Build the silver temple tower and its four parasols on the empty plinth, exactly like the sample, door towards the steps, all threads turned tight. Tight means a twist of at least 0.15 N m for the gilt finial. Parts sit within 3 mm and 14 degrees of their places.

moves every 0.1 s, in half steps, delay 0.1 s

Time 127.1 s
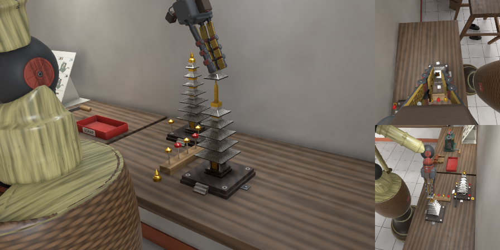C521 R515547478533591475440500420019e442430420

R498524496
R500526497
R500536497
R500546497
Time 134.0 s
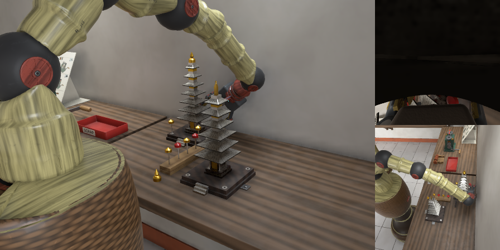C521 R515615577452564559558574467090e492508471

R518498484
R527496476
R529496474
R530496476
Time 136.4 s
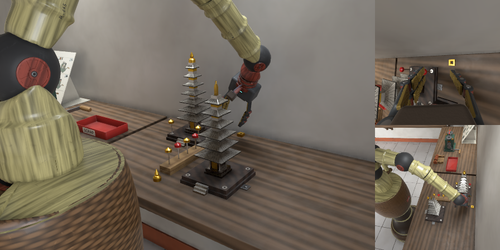C521 R534607550482585549576544453066e489484457

R527512517475514446500
R528520536481512454500
R522526539486510463500
R515528525492506478500
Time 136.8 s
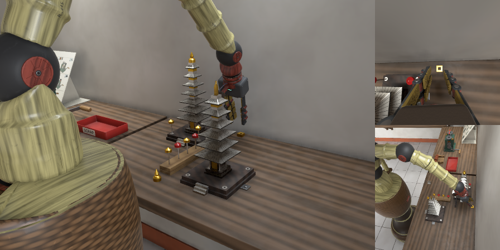C521 R539611553517592536581508442031e480477464

R505526512496504489500
R502516501
R500506497
R500498497501500498500
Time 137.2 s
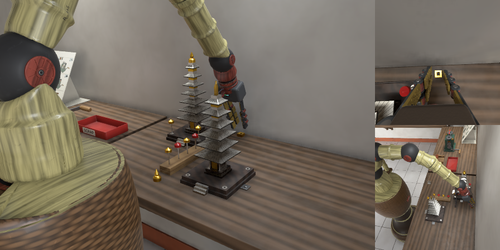C521 R540616556524591532580500440031e479481470

R500498497
hold
hold
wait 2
R503496497
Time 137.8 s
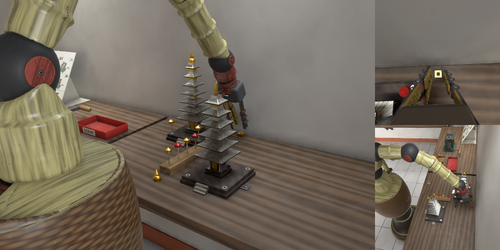C521 R540616556525591533580500440031e479481470

hold
hold
hold
R500510497
R501526496
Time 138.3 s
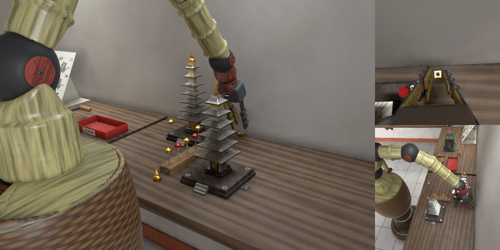C521 R541616556525591533580500440031e479481470

R502534494
R501528496500498500469
R499516494
hold
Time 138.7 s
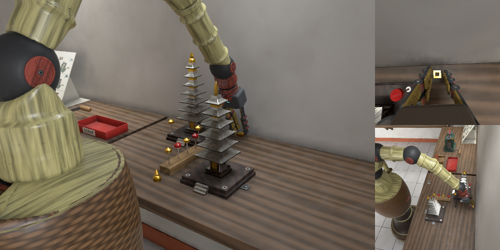C521 R541623556524591533580500441031e480485471

R500498497
hold
hold
hold
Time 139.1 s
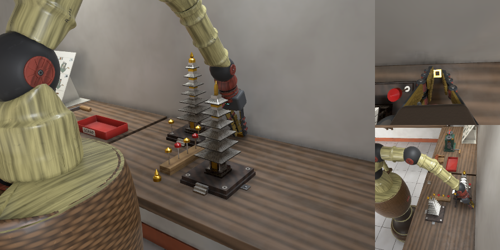C521 R541623556524591533581500441022e480486471

hold
R500476497
R499452492502504501500
R495422478502514501500
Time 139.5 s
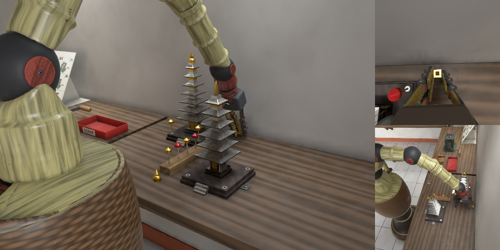C521 R541623556524591533581500441021e480485471

R487412459500526500500
R482412449500536500500
R482420444499540502500
R483426442497540500500
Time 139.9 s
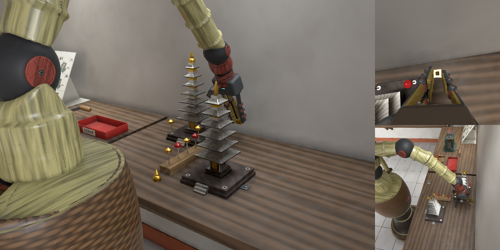C521 R539606549529591530570501429021e474471464

R483428442497540500500
R481426441499542502500
R481424441499542502500
R481424441497542500500
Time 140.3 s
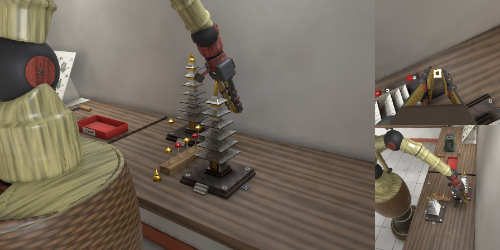C521 R534590536537591519543501410021e463458453

R483426439497542500500
R481424441499542502500
R481424441499542502500
R481424441499542502500
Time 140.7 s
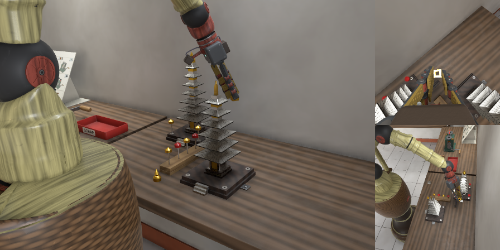C521 R530574524540591507516501401021e456450444

R480426439497542500500
R480424439497542500500
R481426438499542502500
R479428434499542502500
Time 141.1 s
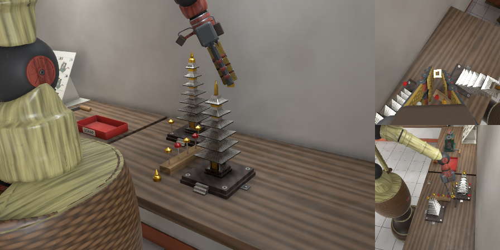C521 R527561513541591496490500400021e451445438

R476436426499542502500
R472444415499542502500
R468454407499540502500
R468470404497536500500
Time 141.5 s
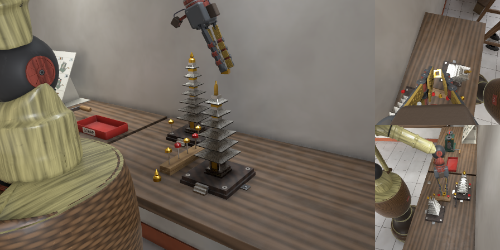C521 R522549499538591485462501408021e446439428

R470482408497530500500
R476494429497522500500
R484496450499514502500
R493498474499508502500
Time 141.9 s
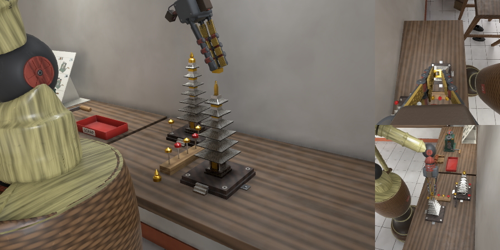C521 R515544481534591477443501418021e440435418

hold
hold
hold
R498514499
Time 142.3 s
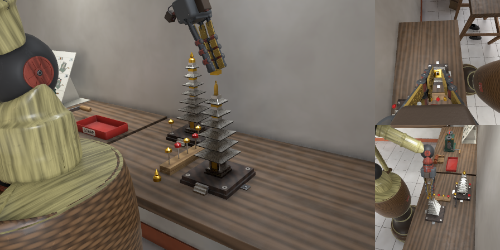C521 R515545478532591475440500420021e439435417

R498528499500502500500
R500534497
R501526498
R501522496
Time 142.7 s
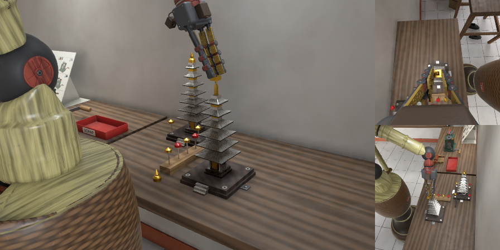C521 R514550478532591475440499420021e441437419

R500518497
R500518497
R500520497
R500522497
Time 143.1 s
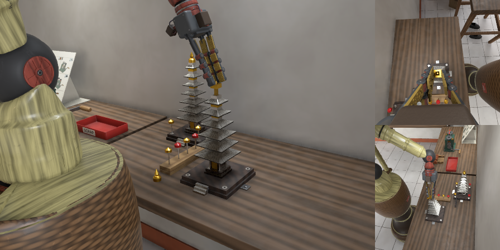C521 R515554478532591475440499420021e442437420

R500520497500500500511
R500510497
R500502497
hold
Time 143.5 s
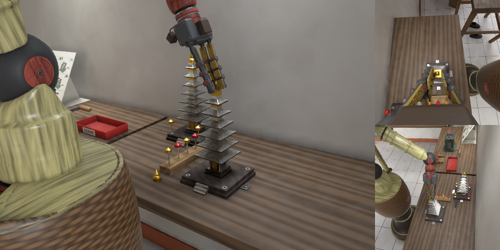C521 R515559478532591475440499420022e443439422

R500498497
hold
hold
hold
hold
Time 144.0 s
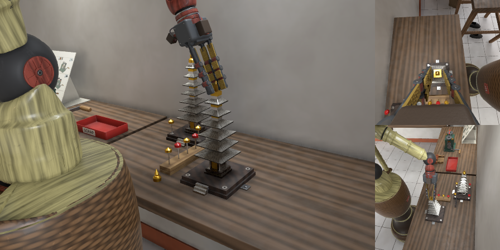C521 R514559478532591475440499420032e443439422

R486488507
R471480520502500501503
R453474532
R440480536500500500500
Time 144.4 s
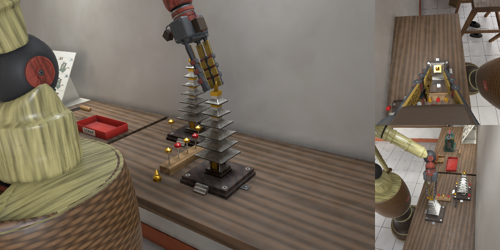C521 R511557481532591475440500420032e442438422

R429504530500498500500
R423532522500496500500
R417552512500494500500
R415558513502494501500
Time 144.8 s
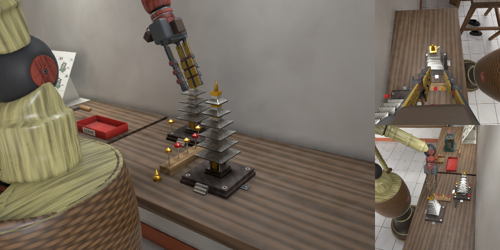C521 R493561488534591476442500419035e438439424

R413560511500494503500
R413560512500494503500
R413560512500494503500
R413560512502494501500
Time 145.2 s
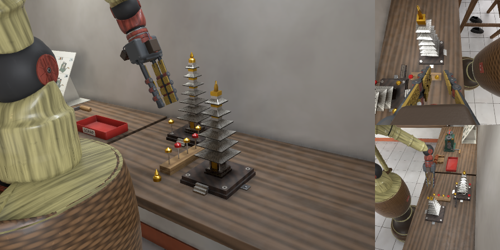C521 R477572491535591477445500417035e435441428

R412560513503494503500
R413560511502494504500
R413560511500494503500
R413560512500494503500
